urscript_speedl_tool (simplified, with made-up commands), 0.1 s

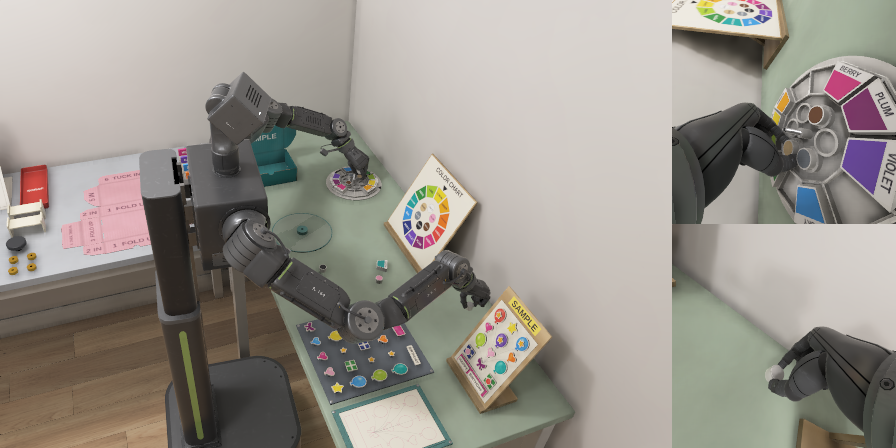R 431 1200 1130, 0 100 0, 96 0 26, 9, tips 13 23 104, 13 52 105, 5 38 53, -8 36 47, -19 35 43. L 145 1248 1798, 22 95 23, -72 0 69, 9, tips 13 -24 104, 13 -54 105, 6 -38 53, -8 -35 47, -19 -35 43. Base. Camera 1265, 3 64 77, 100 -5 0

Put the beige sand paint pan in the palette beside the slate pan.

right: speedl(in_tool([0.000, 0.000, 0.000, 0.00, 0.00, 0.00]), a=5)
right: rq_move(255)
right: set_thumb([0.000, 0.000, 0.000])
right: set_index([0.000, 0.000, 0.000])
right: set_middle([0.000, 0.000, 0.000])
right: set_ring([0.000, 0.000, 0.000])
right: set_little([0.000, 0.000, 0.000])
left: speedl(in_tool([0.000, 0.000, 0.000, 0.00, 0.00, 0.00]), a=5)
left: rq_move(225)
left: set_thumb([-0.010, 0.011, 0.001])
left: set_index([0.000, -0.021, 0.001])
left: set_middle([0.000, 0.000, 0.000])
left: set_ring([0.000, 0.000, 0.000])
left: set_little([0.000, 0.000, 0.000])
set_base([0.000, 0.000, 0.00])
